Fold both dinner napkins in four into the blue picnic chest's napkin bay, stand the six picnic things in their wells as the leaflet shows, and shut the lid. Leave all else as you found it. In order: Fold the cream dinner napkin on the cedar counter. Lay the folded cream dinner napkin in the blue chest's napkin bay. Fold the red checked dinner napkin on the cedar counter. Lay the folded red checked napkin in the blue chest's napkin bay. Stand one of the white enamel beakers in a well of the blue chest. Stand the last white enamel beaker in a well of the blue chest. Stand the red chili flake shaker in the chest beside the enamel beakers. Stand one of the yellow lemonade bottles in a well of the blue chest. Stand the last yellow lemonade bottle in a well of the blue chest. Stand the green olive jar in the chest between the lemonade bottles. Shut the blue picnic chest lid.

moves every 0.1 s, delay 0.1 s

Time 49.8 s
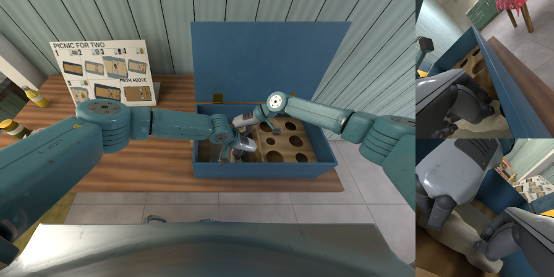C557 R532644346500600500402500517000t521537622i519551624m504542622e593568290 L532644319500600500402500482000t514467623i521454624m504452626e444567300 E500557

R502505501
L500502500
R500500500
hold
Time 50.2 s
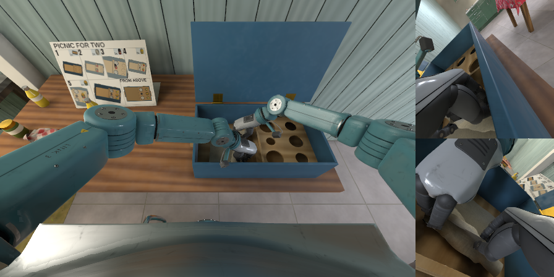C557 R533647346500600500402500517000t521537622i519551624m504542622e592569290 L533647319500600500402500482000t514467623i521454624m504452626e446569299 E500557

hold
Rt498520492i501487494m501499498 Lt504473490i498514493m501507495
R500499501t496506498i502501499m500512502 L500500500t503489497i499495500m500494499
Rt495492501i502514501m500521502 Lt502504500i500483501m500484499
Rt494488502i501514501m499524503 L500499500t502509501i501481502m499481500
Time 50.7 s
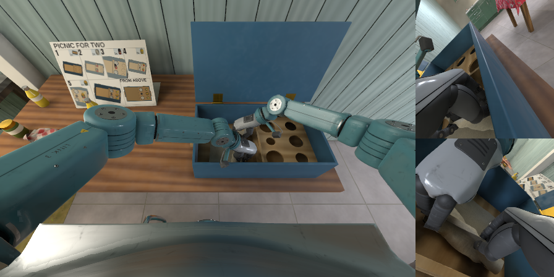C557 R533646346500600500402500518000t520538622i519553624m505548623e592569290 L533647319500600500402500482001t513465623i520450625m505449625e446569299 E500557

R500497500t495485502i502516501m499519501 L500497500t501513502i501481500m499484500
R500493500t498492502i501508501m500509501e504493502 L500493500t500508501i500490500m500492500
R500487500t500498501i501503501m500502500 L500487500t500503500i500497499
R500482499 L500481500500501500500
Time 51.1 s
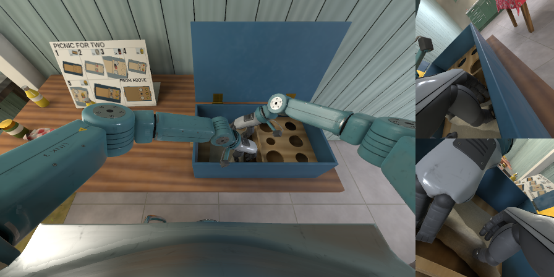C557 R533644346500600500402500518031t515524624i521569625m504569625e593568290 L533644319500600500402500482029t515475624i521431625m504431625e445568299 E500557

R500475499i500499500 L500474501t500499500i500501500
R500469500 L501468500
R500459501 L500460500e492475510
R500450500 L499451500
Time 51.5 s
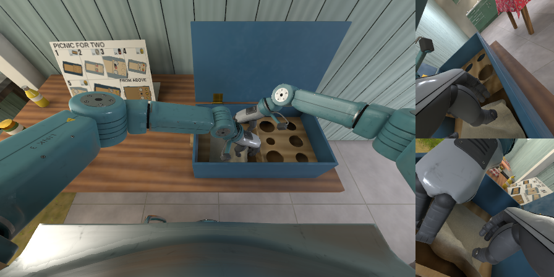C557 R533633346500600500402500518029t515525625i521568625m504569625e597563291 L533633319500600500401500483028t515475624i521432625m504431625e442563302 E500557

R500448498e514472501 L496448500
R500452495e513475499 L490453499500499500500
R499464489500504500500e514480495 L476465499500496500500
R497478482500508500500e516485491 L460478498500492500500
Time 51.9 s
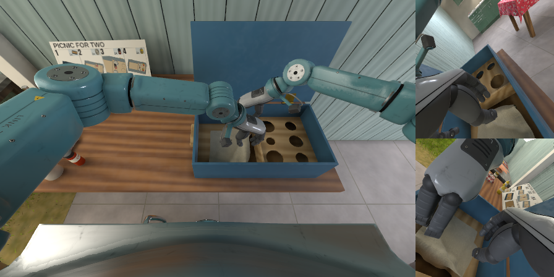C557 R533612344500600500402500518029t515525625i521568625m504569625e603552290 L530612319500600501402500482028t515474624i521432625m504431625e437551306 E500557

R497488477500511500500 L449487497499490500500
R497491475499511500500 L445491497499489500500
R497491474499511500500 L445492498500489501500
R496492474500511500500 L444492498500490501500e450490482
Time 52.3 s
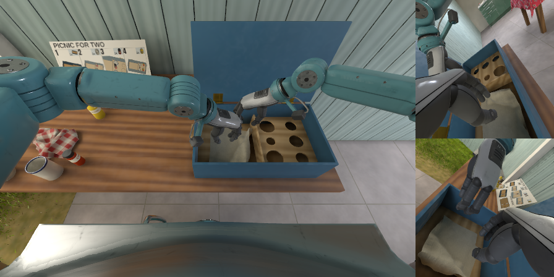C557 R532606335500600500406500533029t515525625i521568625m504569625e610546286 L509606318501600500406501467028t515474624i521432625m504431625e417546304 E500557

R497492474500511500500 L444492497499490500500
R497492475499510500500 L444492497499490500500
R497492475499510500500 L445492497499490501500
R497492475500511500500 L446492498500490501500
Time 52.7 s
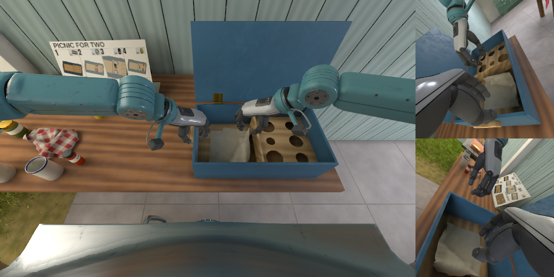C557 R530603324501600500412500547029t515525625i521568625m504569625e615544281 L485603316501600500412501453028t515474624i521432625m504431625e395543294 E500557

R498493479500509500500 L455494498500491501500
R498495485500506501500 L468496498500494500500
R499498492499504501500 L482498500499497500500
hold
